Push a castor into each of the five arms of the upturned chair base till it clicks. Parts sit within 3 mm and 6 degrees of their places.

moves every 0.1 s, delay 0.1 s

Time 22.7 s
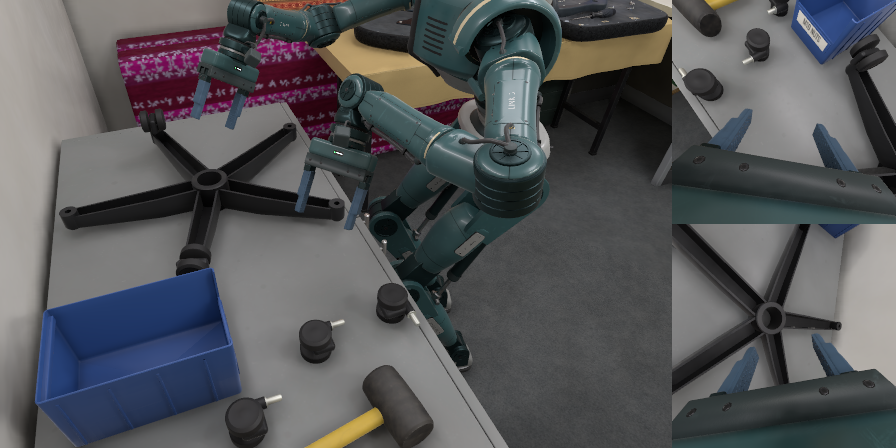C541 R440622466467581452436443449075e490605556 L497638408473581447409496541085e555591378

R535505473488517475500 L533501471502467500500
R536506472489517474500 L534502471502467499500
R536508472490518474500 L534504471500468498500
R535509473492517475500e516517478 L533508472499469497500
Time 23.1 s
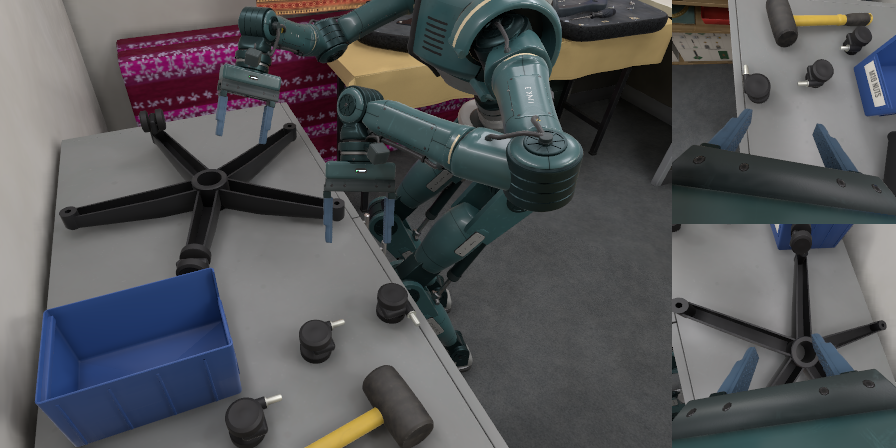C541 R458625452486581443406471483075e496612545 L513639393506582443401497486085e566586376

R532509475494514478500e514513482 L528513475498475497500
R528508478496511482500e507505490 L522517479498482497500
R521506484497507488500e504502495 L513517486499489498500
R513504490498504494500 L506514492
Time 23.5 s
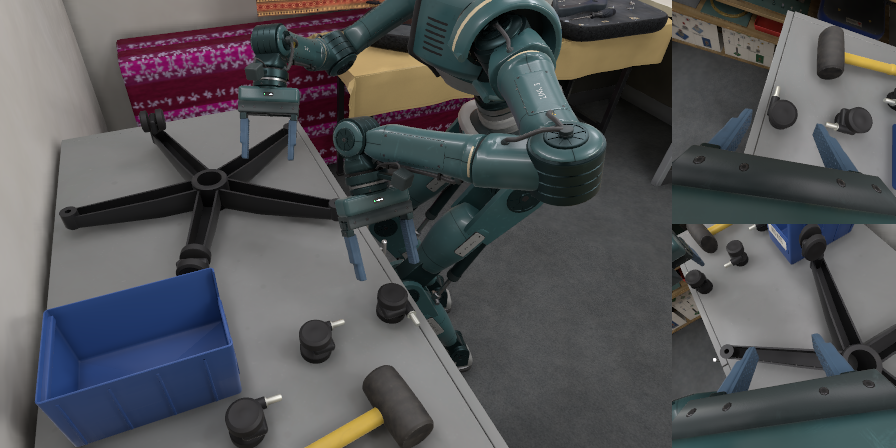C541 R469628443497579439400496500075e499615540 L522645385525580446409500459085e570584375

R507502495499502497500 L502508497499499500500
hold
hold
hold
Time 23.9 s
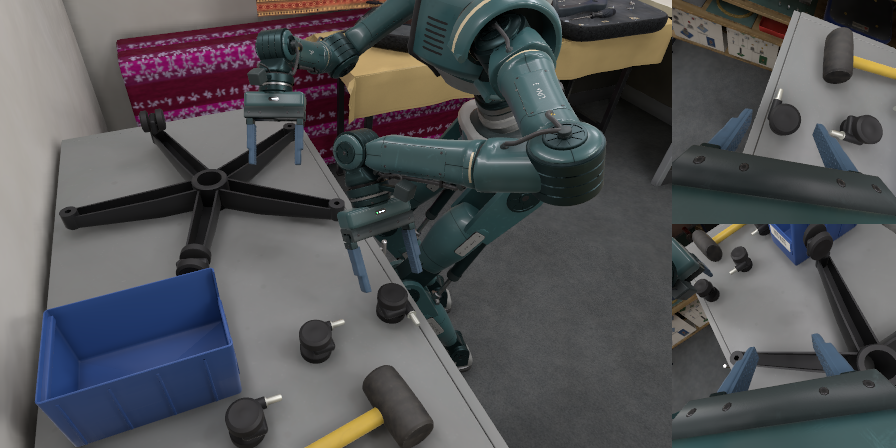C541 R471629441499578438400500503075e501616539 L523647383526580445410500456085e570584375

L500507498501504500500
L501515496501506500500
L502521493500506500500
L503525492500505500500
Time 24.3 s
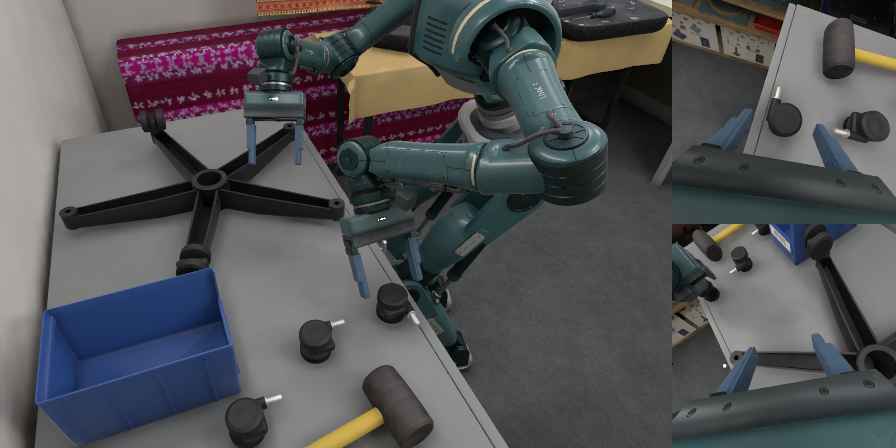C541 R471629441499578438400500503075e501616539 L524652382523580445408500462085e571584375

L503523492500503500500
L502519493500501500460
L501512496500501500460
L501506498500500501460
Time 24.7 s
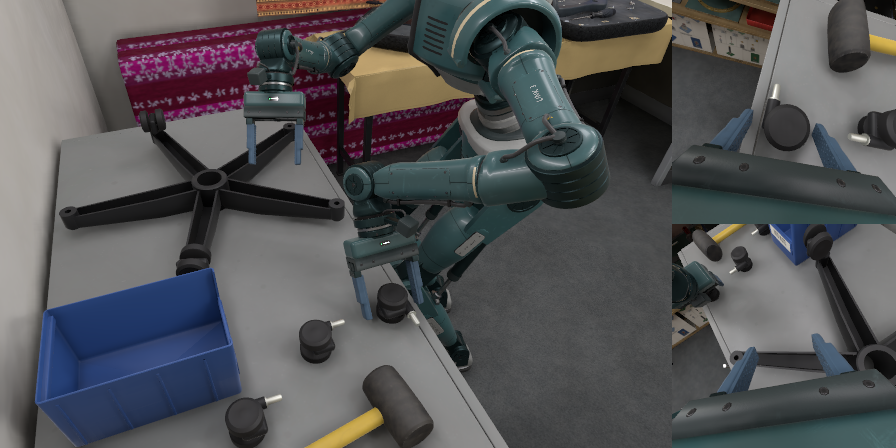C541 R471629441499578438400500503075e501616539 L525662379521580444406500466074e571585375

L500503499500500501460
L500501500500500500460
L500500501500500500460
L500500501500500500490
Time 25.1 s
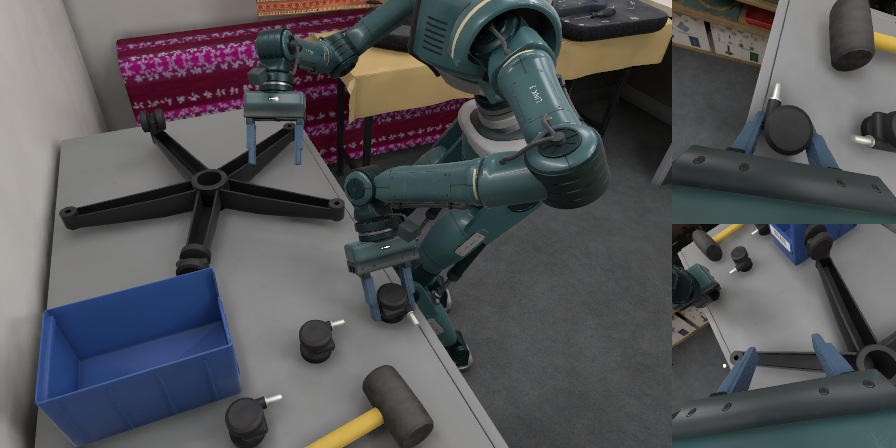C541 R471629441499578438400500503075e501616539 L525662379520580444406500465053e571585375

L500500500500500500490
L500500500500500500490
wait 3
L499487499501503499500
L496473498502507497500
L492464496504515494500
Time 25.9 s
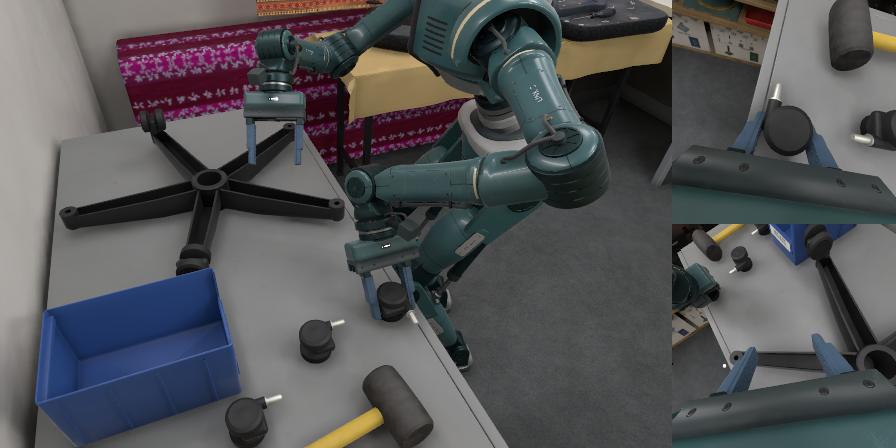C541 R471629441499578438400500503075e501616539 L525660378520580444405500467052e572584375

L488460495505523491500
L485462494505528489500
L484467493505530488500
L484471492504531487500
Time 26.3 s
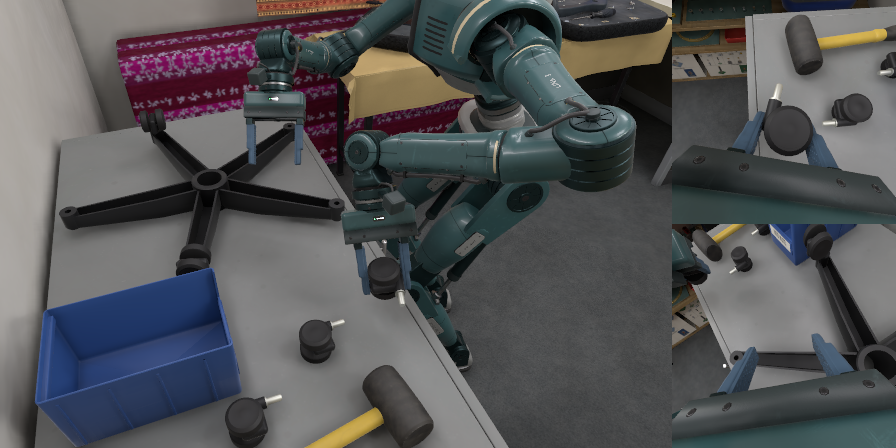C541 R471629441499578438400500502075e501616539 L519642376511582444401516505052e578577375

L483473492503532487500
L483477493502533487500e505499500
L482478493501534488500e504501500
L482480493500534488500
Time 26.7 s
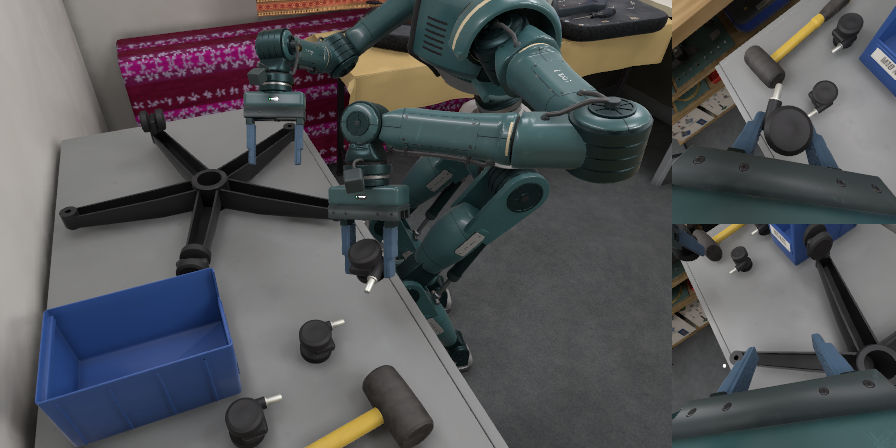C541 R471629441499578438400500503075e500617539 L511631373500584445421533551052e580576376

L482482493499534487500
L482484493498535487500
L481485493496535487500
L482487492494535488500
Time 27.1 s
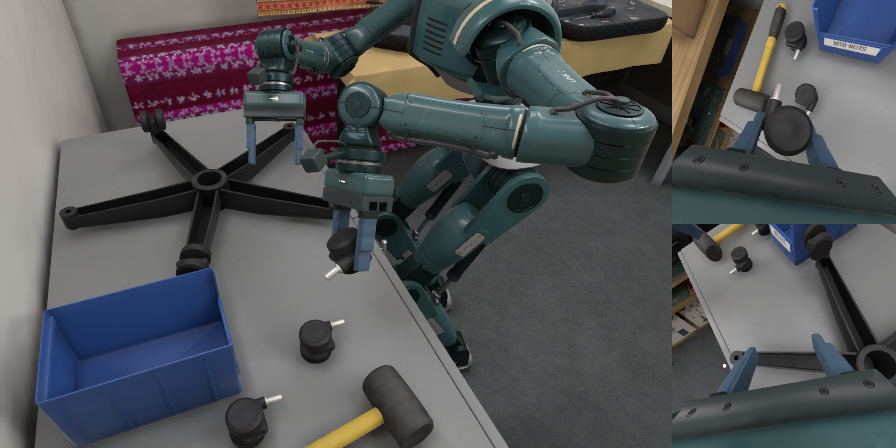C541 R471629441499578438400500503075e500616539 L504624370489584447458545579052e581576376

L482489493494535488500
L482490493493535488500
L482492493491535488500
L482493493490534488500
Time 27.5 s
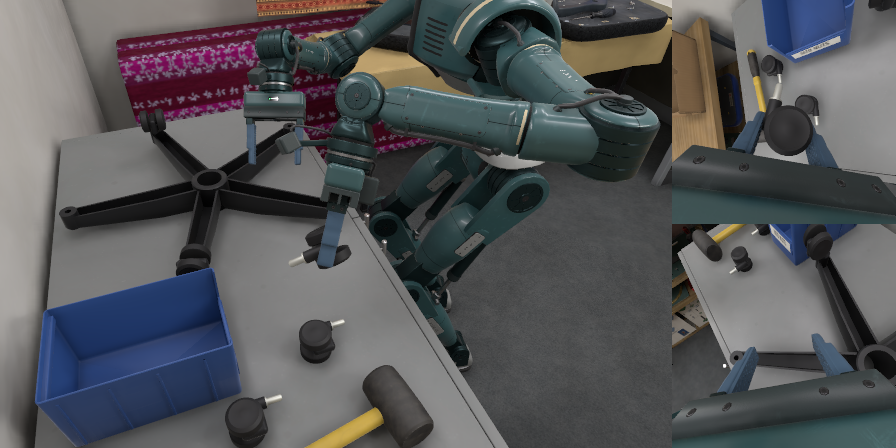C541 R471629441499578438400500502075e500616539 L494618367474582448519557580052e581575376

L482493493488534487500
L482494493487534488500
L482495493486534488500
L483495493485533488500
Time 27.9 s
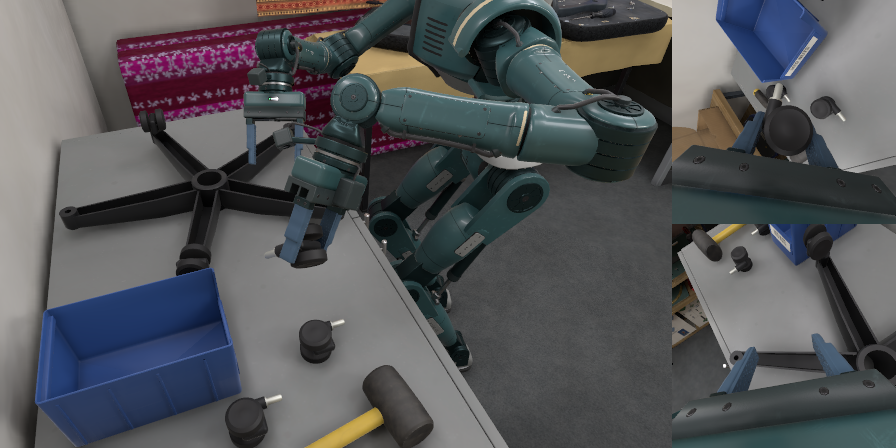C541 R471629441499578438400500503075e500616539 L486616364463578450565561546052e580575376

L483496493484533489500
L483496493482532489500
L484495493481532489500
L483495494480532489500
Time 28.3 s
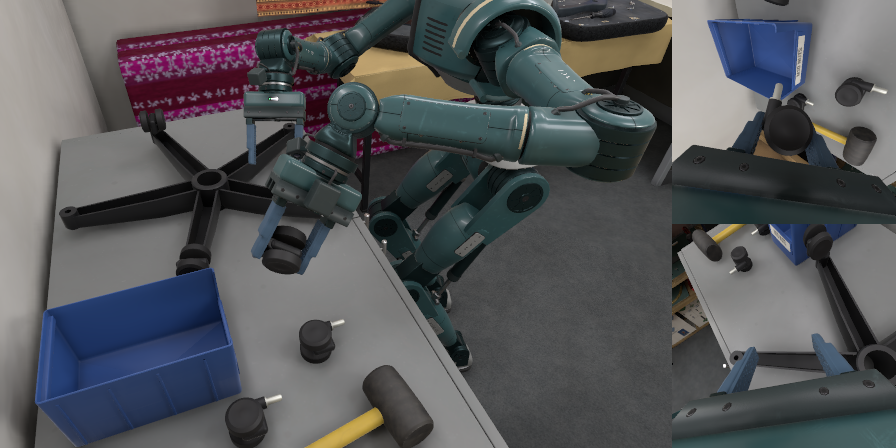C541 R471629441499578438400500503075e500616539 L479614361451572452585552493052e580576376

L483495493479530489500
L482495493478529490500
L482495492477528490500
L483495493479524491500
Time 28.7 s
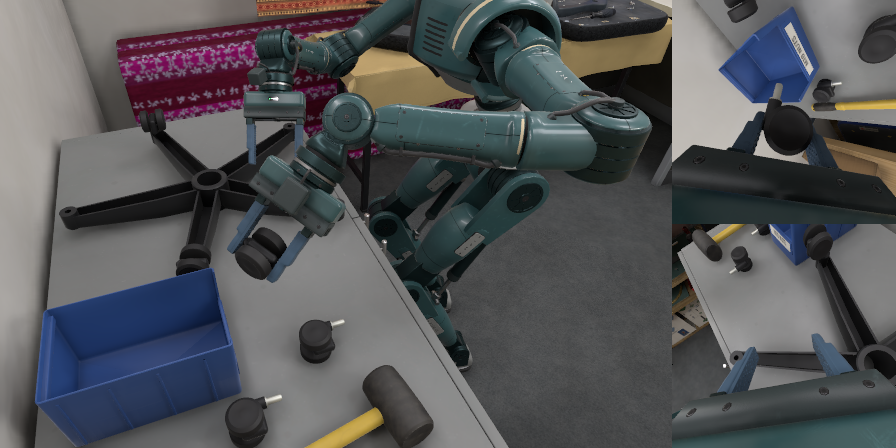C541 R471629441499578438400500503075e500616539 L471612358440565454576528441052e578576375

L485496495483519493500
L489497496488513495500
L492497497492508497500
L496498498496504499500
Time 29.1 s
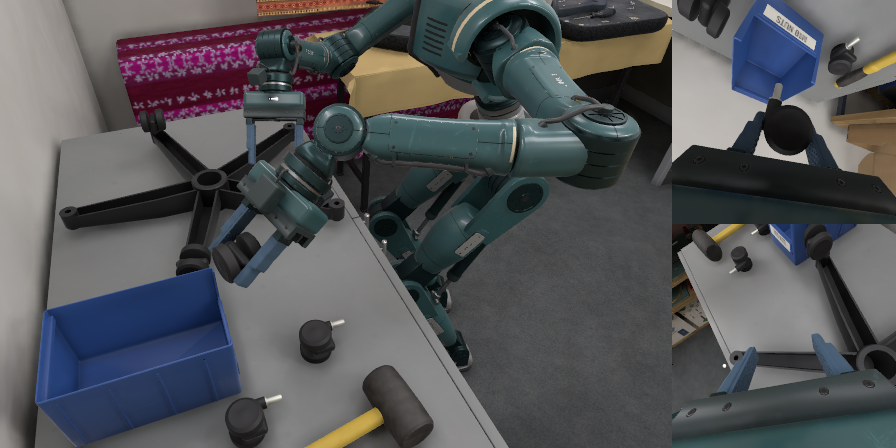C541 R471629441499578438400500503075e500616539 L465610356434561456559505419052e575578375

hold
hold
L500500500
hold
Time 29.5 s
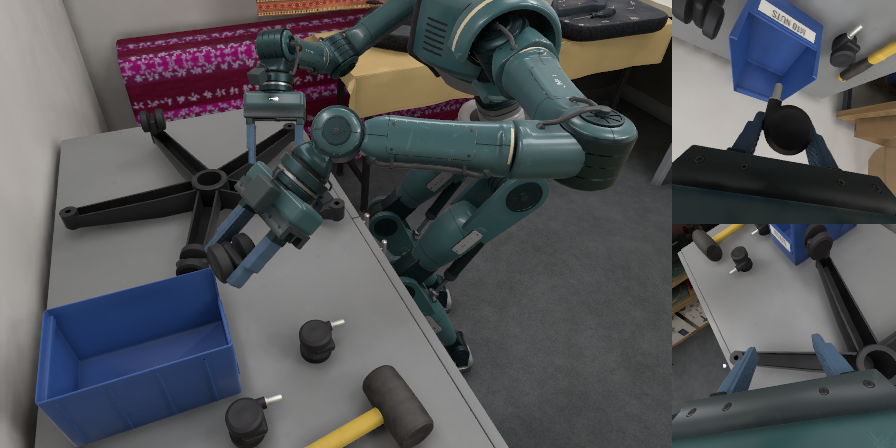C541 R471629441499578438400500502075e500616539 L464610355434560456557503418052e575578375

B498501493
B497503481
B495506467
B493508454
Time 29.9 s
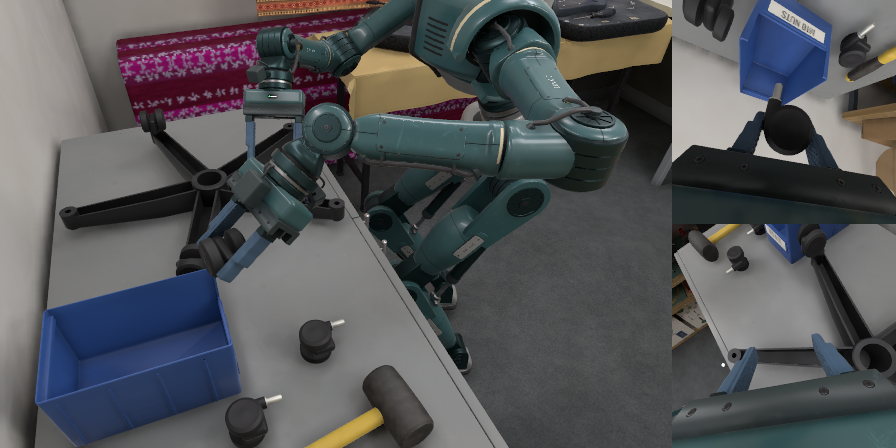C541 R469629446495578438400500508075e503616542 L457610361431560459553503415052e569578374

B492509444
B491510436
B490512431
B489513427
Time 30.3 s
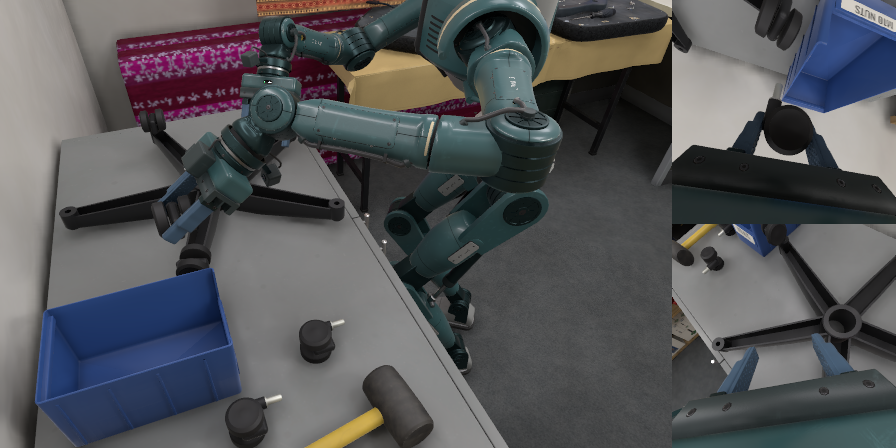C541 R463629464483578440404500527075e515616552 L435610383425560473536503407052e548578375

B489512427
B490511431
B491511436
B492510445
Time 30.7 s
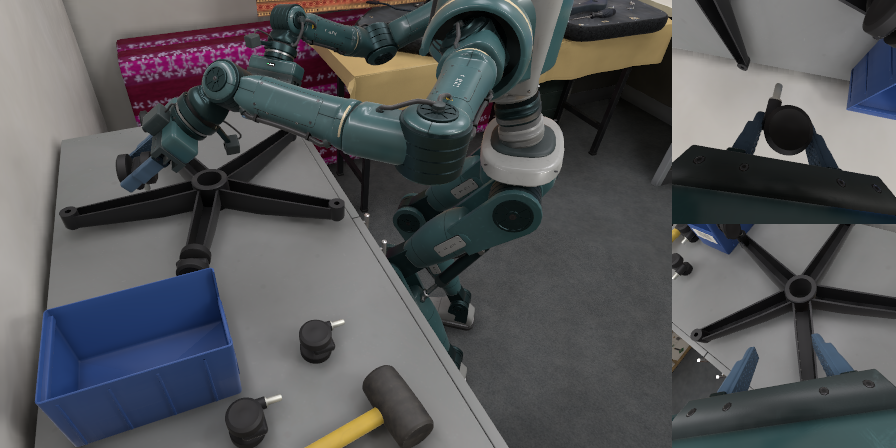C541 R460629486471578445412500547075e530616560 L415610412421560490515503401052e524578380

B493508455
B495505467
B497503479
hold
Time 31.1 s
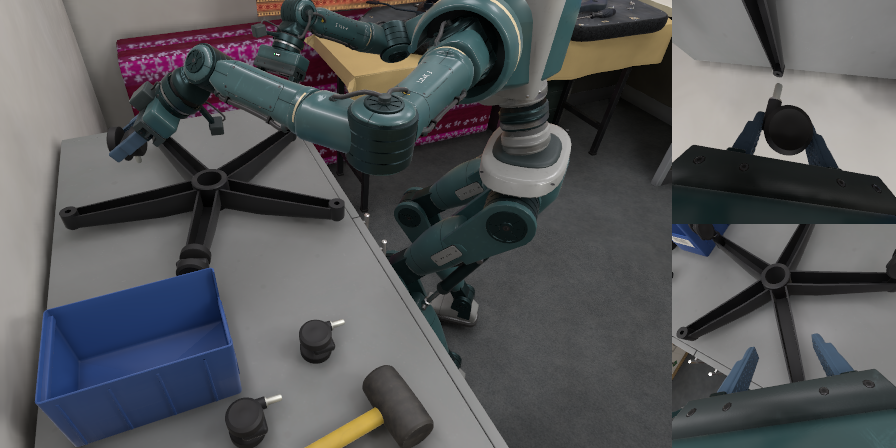C541 R461629496465578448417500556075e537616562 L408610427420560498504503400052e514578384

hold
hold
hold
R500502500 L498500500
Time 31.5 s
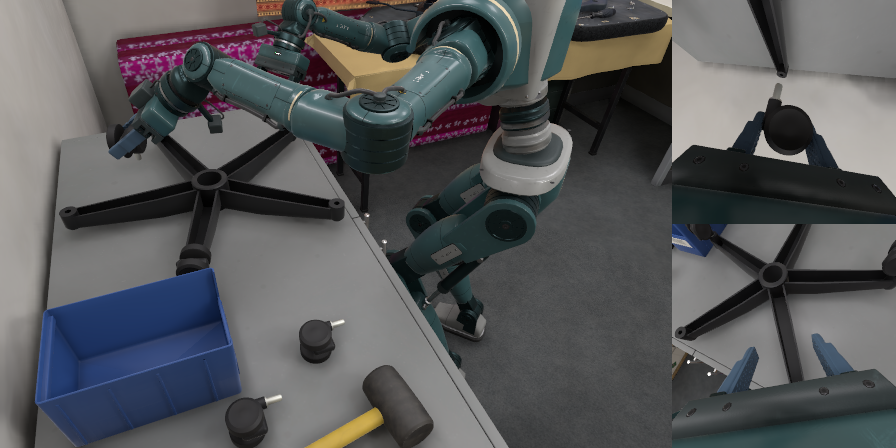C541 R461629496465578448417500556075e538616562 L408610428420560499504503400052e512578384

R499510499 L489502499
R498520498500499500500 L478504499
R497533496 L464506499
R497542495500499500500 L453509498
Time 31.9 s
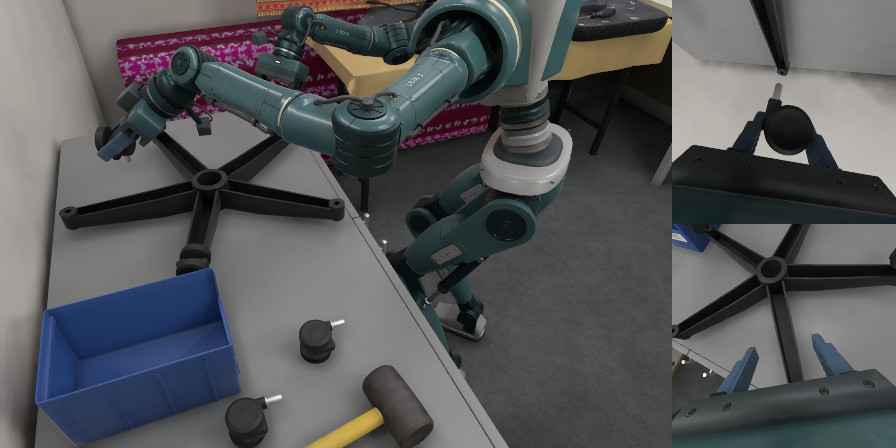C541 R460638495465578448417500556075e540619561 L398612427420560499504503400052e506584389

R497541495 L450514498
R498534496500499500460 L451519498
R499524497501500500460 L456526498
R499516498501500500460 L462533499500499500500
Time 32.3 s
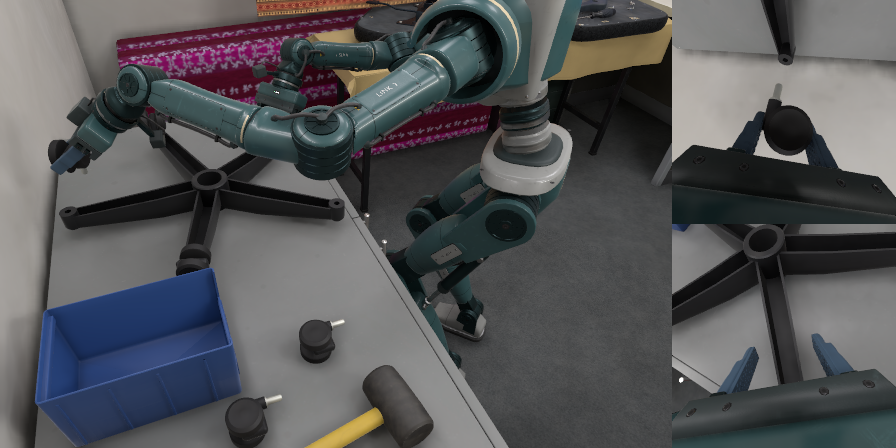C541 R459652493466578448416500555071e542623559 L379619426420560499504503400052e495592400

R499507499500500500460 L471533499
R500502500500500500460 L479528499
R501500500500500500460 L487522499
R500500500500500500461 L493515500500500501500
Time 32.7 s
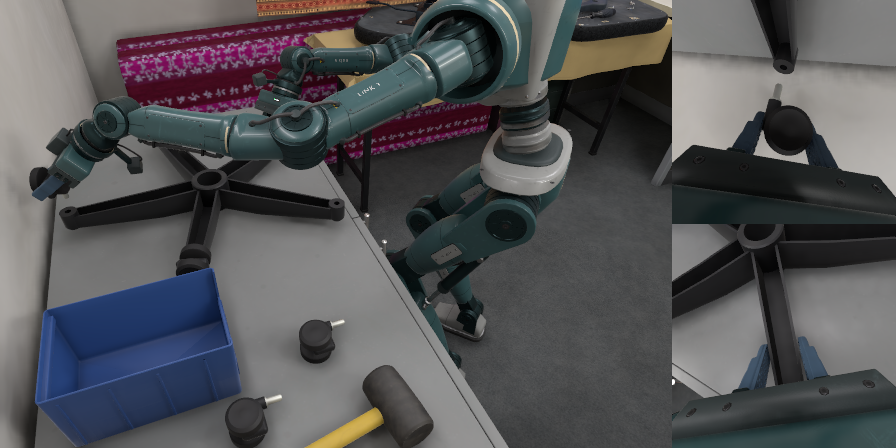C541 R459655493466579448416500555036e542624558 L368632426421561498505503400052e486597415

L498507500
hold
hold
L498503500
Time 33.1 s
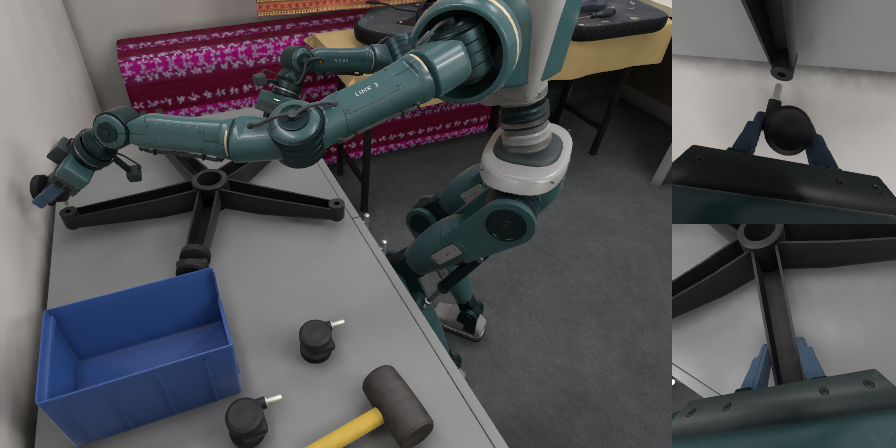C541 R459655493466579448416500555035e542624558 L367635426420560498505503400052e485599417

L497506500
L498508500
L499509500
L500509500
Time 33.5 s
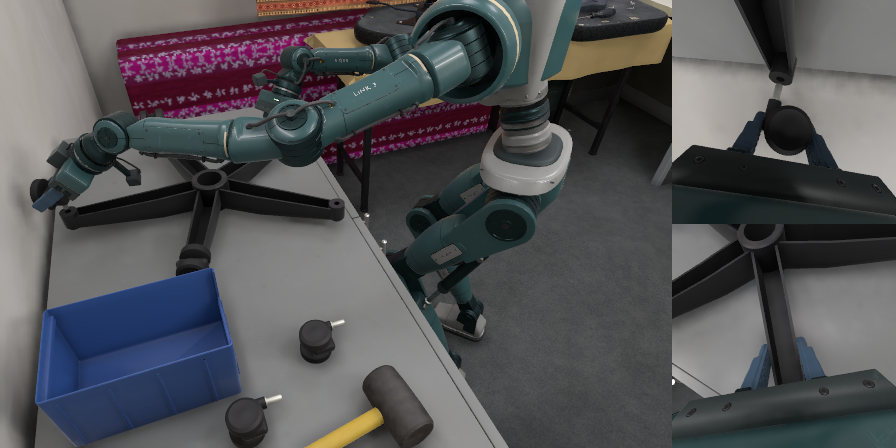C541 R459655493466579448416500555035e542624558 L366639426420560498505503400052e484600420

L500509500
L500510500
L500511500
L500512500
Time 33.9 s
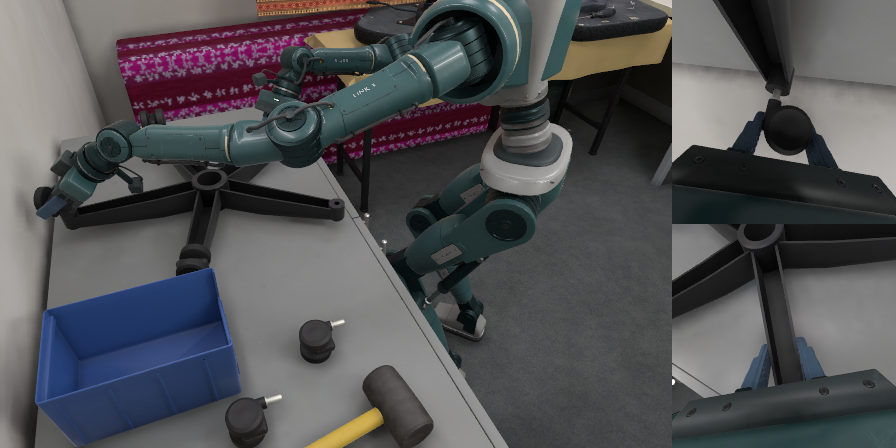C541 R459655493466579448416500555035e542624558 L366642426420560498505503400052e484601421

L500513500
L500514500
R500500500 L500520499
L501519498
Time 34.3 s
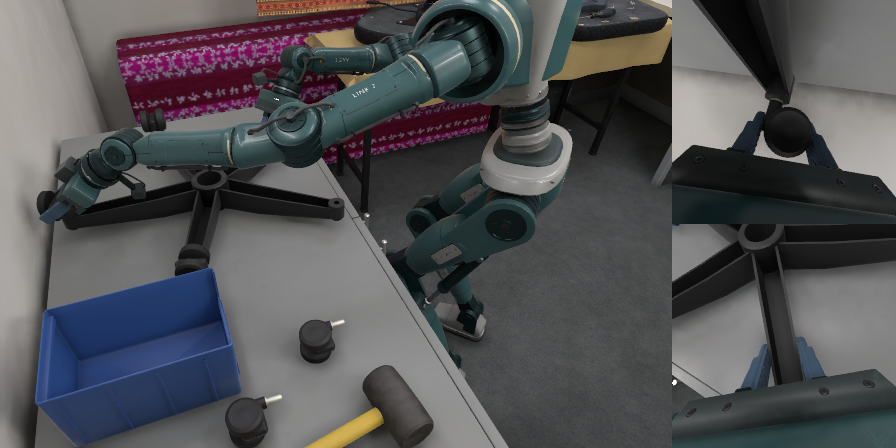C541 R459654493466578448416500555035e542623558 L366645427419559499504505400053e484602422

L501515498
L501503497497500498500
L501493497
L501492498
